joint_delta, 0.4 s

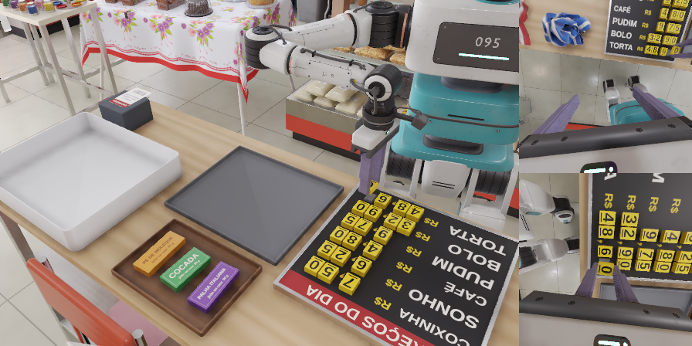R joints 89 52 -92 129 89 -89 6, 344 -185 911, -1 0 -100, 94 -34 -1, 35. L joints 130 45 -82 122 -45 103 -95, 266 158 1158, 0 0 -100, 0 -100 0, 128. Torso joints 356. Base. Camera 1171 -112 1573, -73 -31 -61, -36 93 -5

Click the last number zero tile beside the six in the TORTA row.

R485491495507476508477490 L501500501499501501500500 B500500500
